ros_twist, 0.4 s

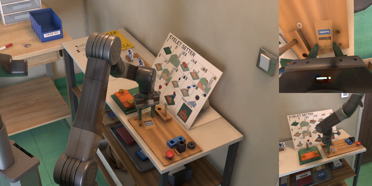R 577 88 20, 0 0 -100, -82 58 0, 50. Base. Camera -493 -709 1136, 63 50 -59, 62 -79 0

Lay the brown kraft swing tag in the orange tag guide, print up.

twist: {linear: {x: -0.006, y: -0.010, z: -0.001}, angular: {x: 0.00, y: 0.01, z: 0.03}}
gripper: {position: 0.048}
cmd_vel: {linear: {x: 0.000, y: 0.000}, angular: {z: 0.000}}
